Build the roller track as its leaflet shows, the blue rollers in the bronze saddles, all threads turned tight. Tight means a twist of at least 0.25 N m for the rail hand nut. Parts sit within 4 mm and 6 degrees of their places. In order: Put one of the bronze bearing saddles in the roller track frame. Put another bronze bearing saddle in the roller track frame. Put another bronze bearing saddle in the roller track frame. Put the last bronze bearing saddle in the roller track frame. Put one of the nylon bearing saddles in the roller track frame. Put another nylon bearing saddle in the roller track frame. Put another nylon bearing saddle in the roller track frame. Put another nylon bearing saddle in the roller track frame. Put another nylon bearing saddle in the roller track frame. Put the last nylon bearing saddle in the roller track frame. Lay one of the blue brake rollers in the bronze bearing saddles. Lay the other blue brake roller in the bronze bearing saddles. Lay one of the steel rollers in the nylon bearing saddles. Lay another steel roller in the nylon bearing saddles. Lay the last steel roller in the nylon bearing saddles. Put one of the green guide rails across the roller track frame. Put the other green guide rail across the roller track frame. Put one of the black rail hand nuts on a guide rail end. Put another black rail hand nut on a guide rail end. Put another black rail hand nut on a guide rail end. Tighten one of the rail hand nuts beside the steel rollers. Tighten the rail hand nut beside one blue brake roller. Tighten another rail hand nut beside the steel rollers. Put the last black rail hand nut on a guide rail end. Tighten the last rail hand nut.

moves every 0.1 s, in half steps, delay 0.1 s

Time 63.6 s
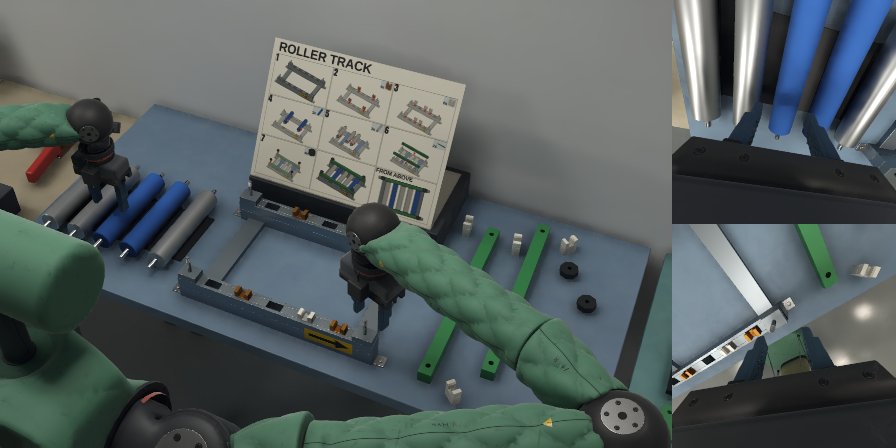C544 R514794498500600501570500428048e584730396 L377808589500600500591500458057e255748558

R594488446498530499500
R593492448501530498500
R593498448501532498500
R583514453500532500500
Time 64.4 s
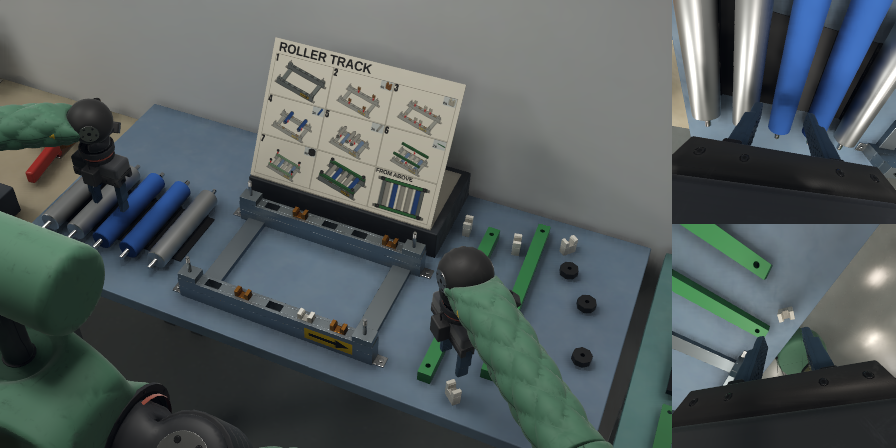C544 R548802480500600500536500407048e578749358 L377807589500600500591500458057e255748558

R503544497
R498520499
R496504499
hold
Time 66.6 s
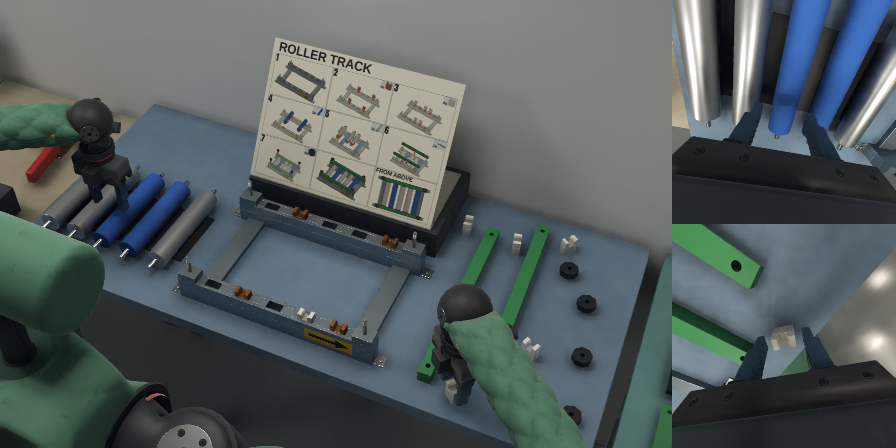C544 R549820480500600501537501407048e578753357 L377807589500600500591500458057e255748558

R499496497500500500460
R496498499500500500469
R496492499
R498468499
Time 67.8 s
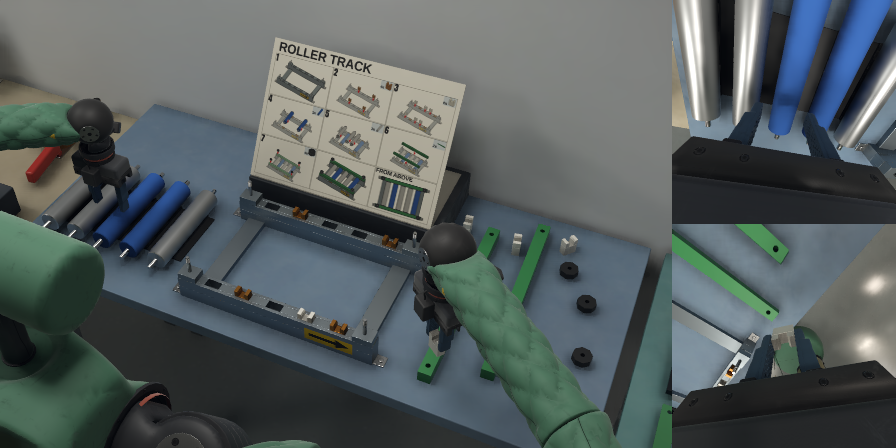C544 R538790485500600501546500411029e580744365 L377807589500600500591500458057e255748559

R400496549500474500500e513438610
R402500548499474502500
R402498548501474503500
R400500549502474501500
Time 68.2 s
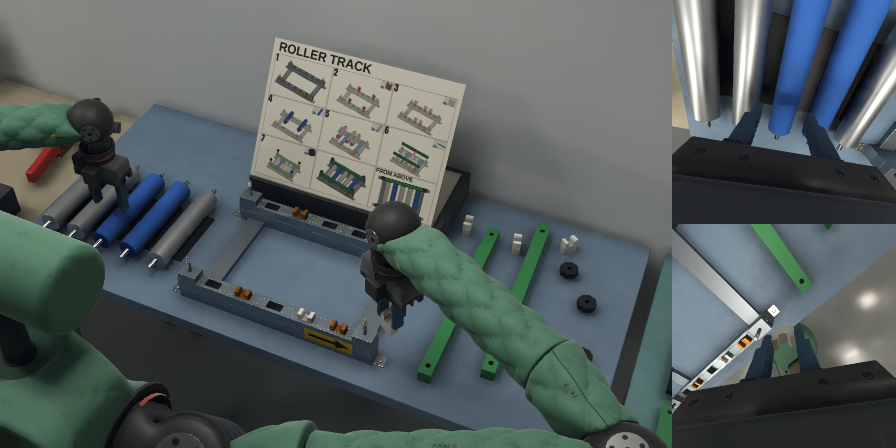C544 R517789496501600500562499421029e583732386 L377808590500600500591500458057e255748559

R401502550502474501500e491450629
R403502551500474500500e486452630
R401500552500474500500e481456634
R401500550501474503500e471464630
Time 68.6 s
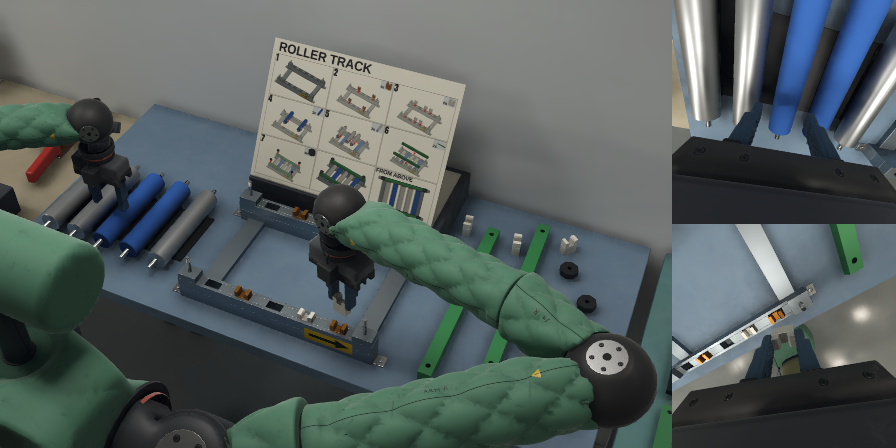C544 R496790507501600500576499435029e581721412 L377808590500600500591500458057e255748558

R401500550501474503500
R405508547502474501500
R407518546500474500500e457490629
R425540538500480500500e462502610
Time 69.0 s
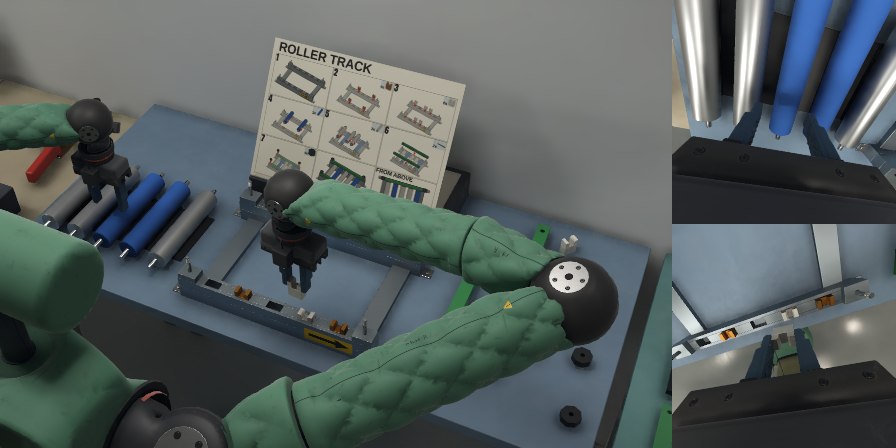C544 R476792518501600500587499450029e575715438 L377808590500600500591500458057e255748558

R449560526502488501500e472522584
R474562511501494503500e489534551
R493548502e496530528
R501526496502500501500
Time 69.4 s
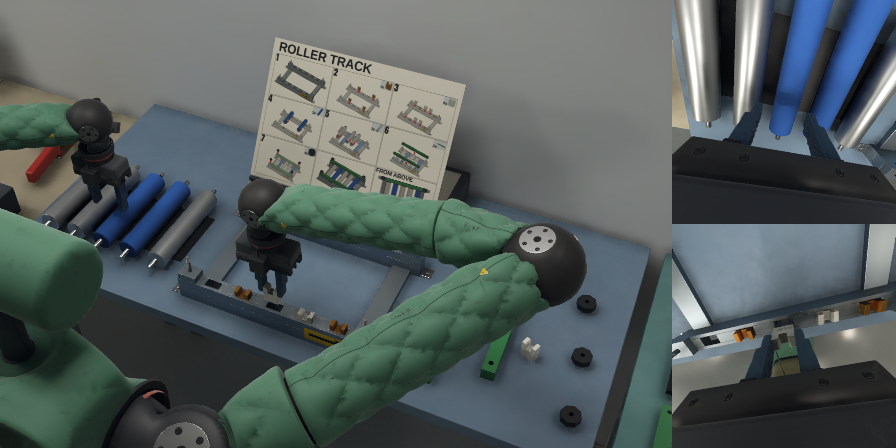C544 R466803523500600500591500458029e569717456 L377808590500600500591500458057e255748558

R501510496
hold
hold
hold
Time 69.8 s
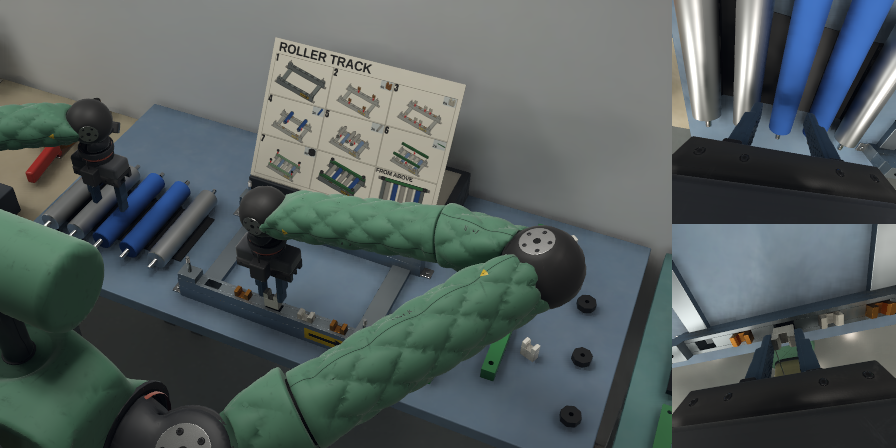C544 R466806523500600500591500458029e569718457 L377808590500600500591500458057e255748558

hold
hold
R501498496
R501498496
R504500495
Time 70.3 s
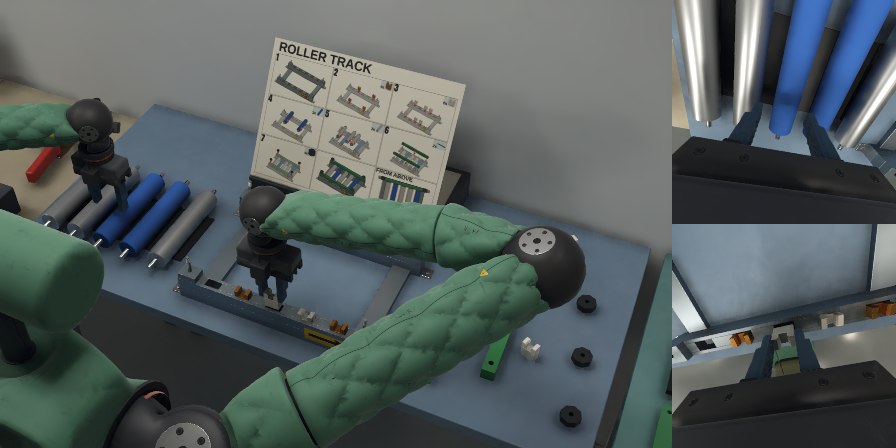C544 R466806523500600500591500458029e569719457 L377808590500600500591500458057e255748558

hold
R502498494
hold
hold
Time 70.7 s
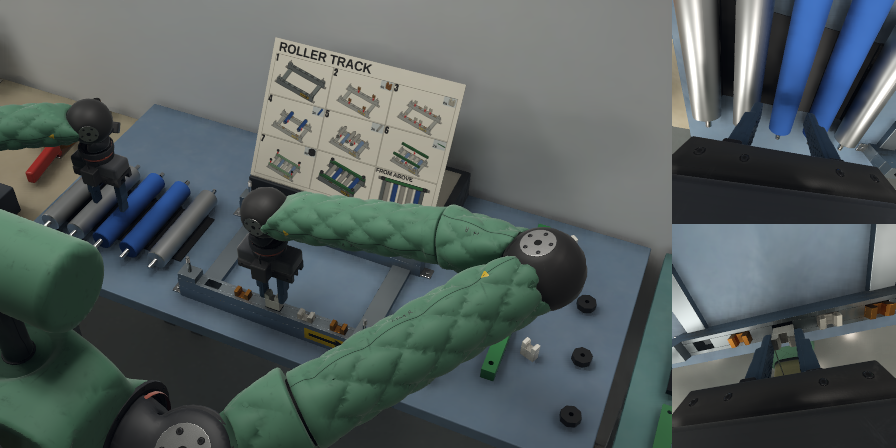C544 R467806523500600500591500458029e569719457 L377808590500600500591500458057e255748558

R501498498
R499502502
R499506502
R500508500
R501508498
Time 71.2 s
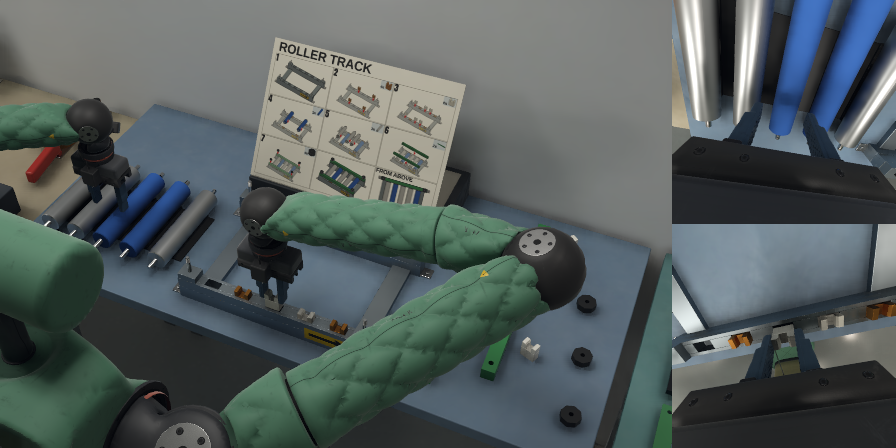C544 R466807523500600500591500458029e569719457 L377808590500600500591500458057e255748558

R501508498
R501508498
R501508498
R501508496
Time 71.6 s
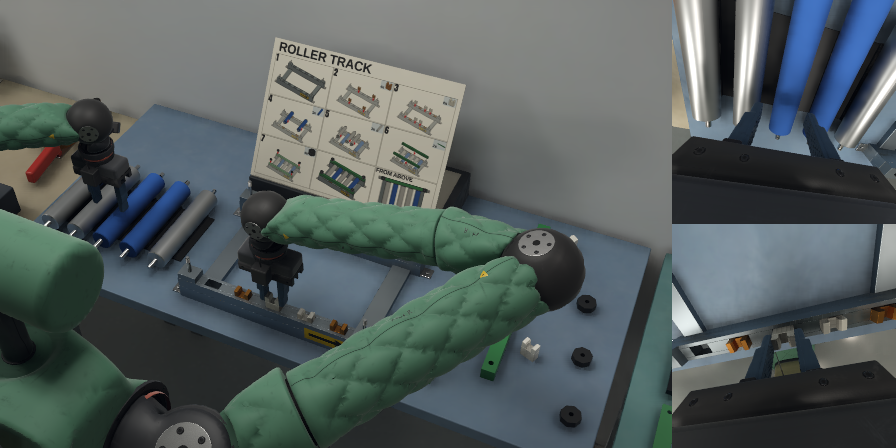C544 R467809524500600500591500458029e569721458 L377808590500600500591500458057e255748558

R501508496
R499508497
R499510497
R501508498
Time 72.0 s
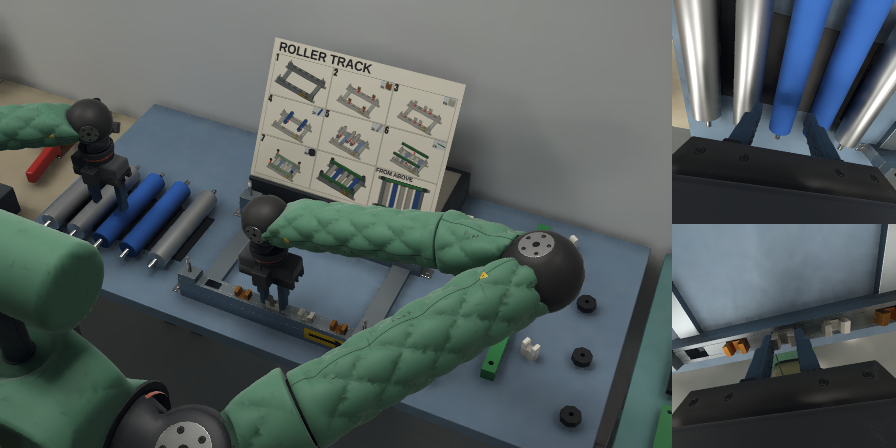C544 R467812524500600500591500458029e569722458 L377808590500600500591500458057e255748558

hold
hold
R501498496500500500510
R501498496500500500509
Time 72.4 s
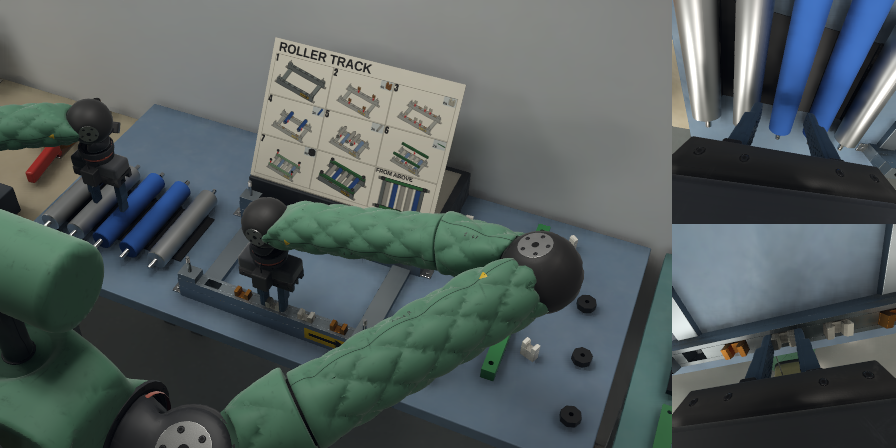C544 R467813524500600500591500458029e569723459 L377808590500600500591500458057e255748558

hold
hold
hold
R503478497
R510450495500500500510e502476484
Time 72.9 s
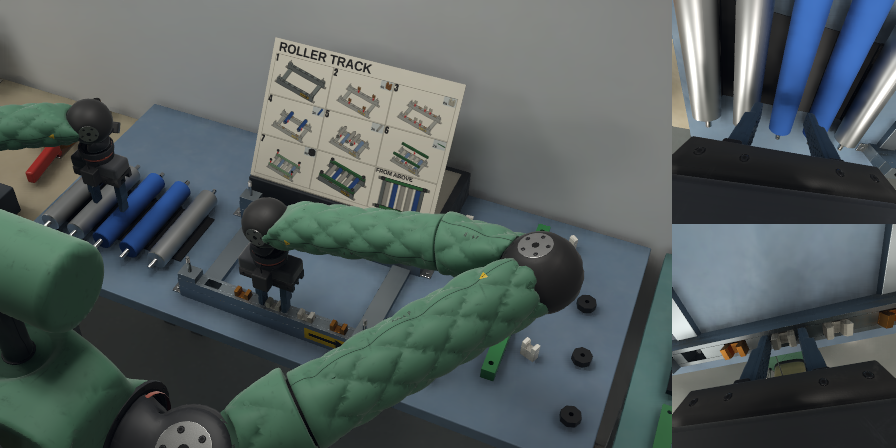C544 R467813524500600500591500458038e569723459 L377808590500600500591500458057e255748558

R540446490500502500500e516478453
R577464485500508500500e535502421
R604486480500510500500e542520403
R609500480500510500500e539528404
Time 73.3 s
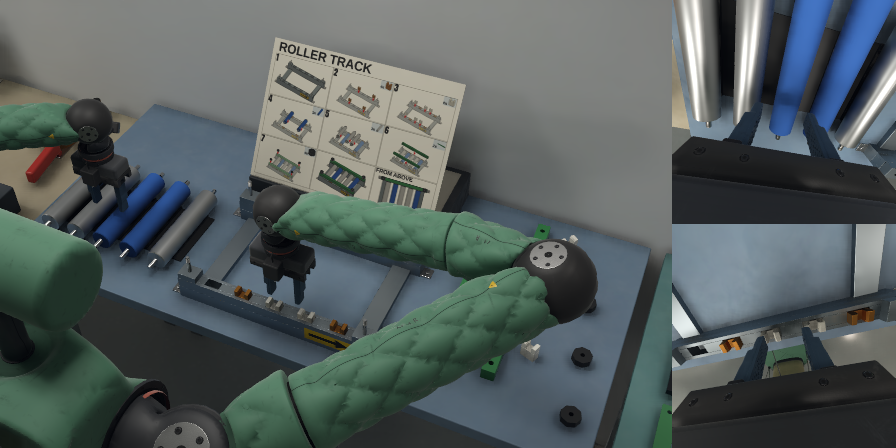C544 R475804522500600500589500455048e573720447 L377808590500600500591500458057e255747558

R612506481500510500500e532528405
R608506482500508500500
R606504481501508498500
R609504480501510498500e517528417
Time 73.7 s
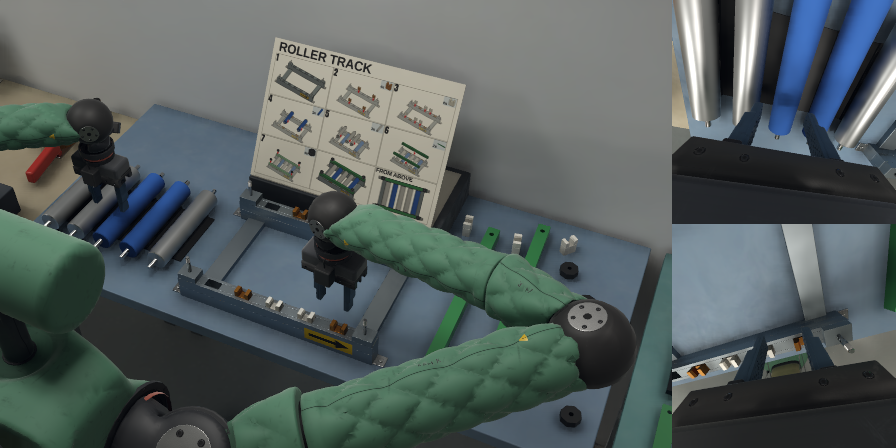C544 R498805518500600500586501450048e580725426 L377808589500600500591500458057e255748558

R611504479500510500500e512524419
R609504480500510500500
R609506480500510500500
R606506481499510497500
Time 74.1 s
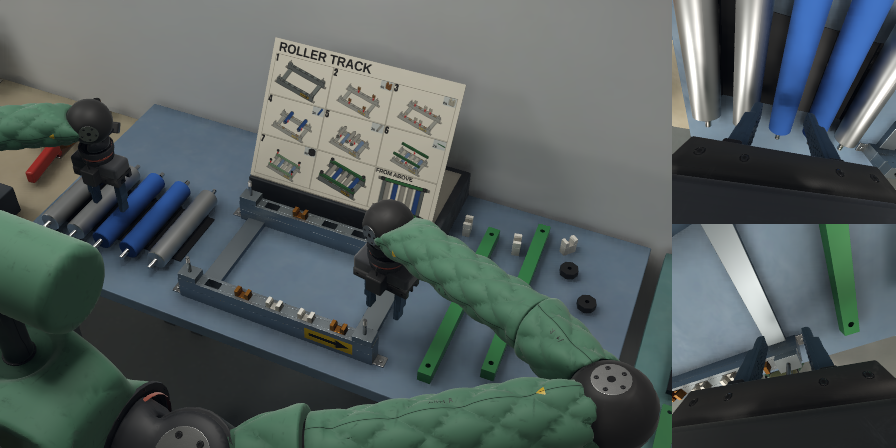C544 R522807514499600501582501443048e584731405 L377808589500600500591500458057e255748558

R608506482499510497500e503522448
R605504483501508498500e500518455
R609504480501510498500e499514452
R609504480500510500500
